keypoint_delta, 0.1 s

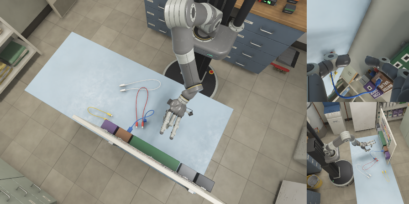R 6 1025 192, -57 53 -63, 3 -75 -67, 29, tips 0 -28 158, 30 125 157, 0 25 160, -30 123 159. Base. Camera 1162, -6 95 31, 100 6 0

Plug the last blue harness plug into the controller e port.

R491510518509510503521510491t500500500i500500500m500501500r500502498
